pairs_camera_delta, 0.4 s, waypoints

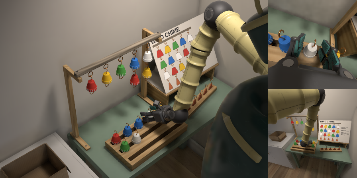R 76 124 1876, -56 4 83, 74 -44 51, 55. Camera 1403, 1 -75 -66

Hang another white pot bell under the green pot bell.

position x=+0 y=-6 z=-5 grip=-19
